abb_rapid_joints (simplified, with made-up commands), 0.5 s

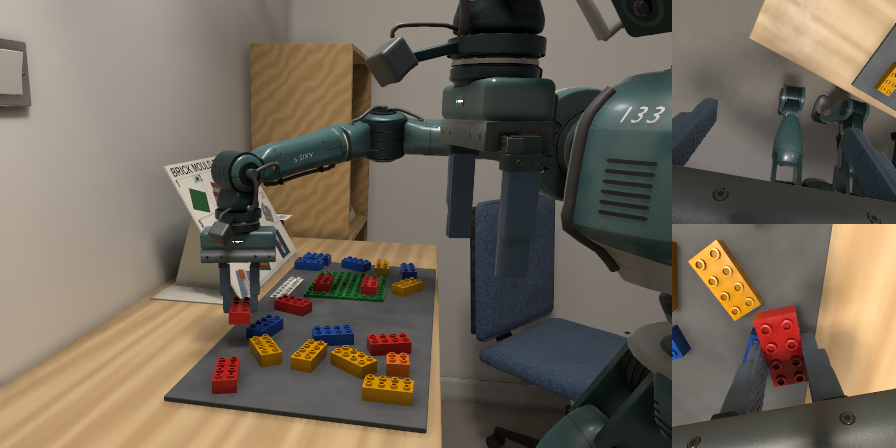R joints 92 27 -103 65 -83 80 -53, 581 -185 72, 0 -1 -100, 100 2 0, 30. L joints 127 58 -101 120 117 -98 63, 350 226 272, 0 0 -100, 0 -100 0, 110. Torso joints 328. Base. Camera 499 632 368, -8 -98 -20, -100 8 2
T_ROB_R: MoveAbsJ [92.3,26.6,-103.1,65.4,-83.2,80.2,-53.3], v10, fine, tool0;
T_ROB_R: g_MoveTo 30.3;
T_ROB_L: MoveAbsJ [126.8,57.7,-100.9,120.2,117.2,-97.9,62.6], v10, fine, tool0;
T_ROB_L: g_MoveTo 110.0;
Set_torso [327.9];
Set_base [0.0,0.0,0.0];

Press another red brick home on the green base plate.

T_ROB_R: MoveAbsJ [95.1,47.2,-105.4,83.2,-85.1,79.7,-51.3], v300, fine, tool0;
T_ROB_R: g_MoveTo 0.0;
T_ROB_L: MoveAbsJ [126.7,57.8,-101.0,120.4,117.0,-97.7,62.7], v10, fine, tool0;
Set_torso [329.6];
Set_base [-0.1,-0.1,0.0];
